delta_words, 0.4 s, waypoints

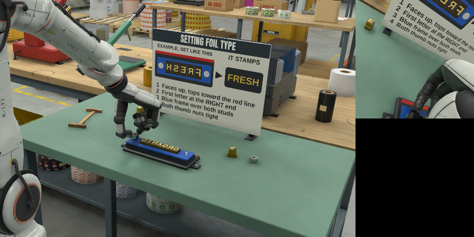R -105 512 1122, 0 100 0, 74 0 68, 7, tips 25 45 154, 25 86 156, 9 62 99, -14 57 88, -30 57 80. Base. Camera 553, 2 37 93, 100 -4 0

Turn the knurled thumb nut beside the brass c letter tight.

R left 2 down 2 near 1 cw 27 close 7t501509497i501492497m500500493r500501494l500501496 B500500500
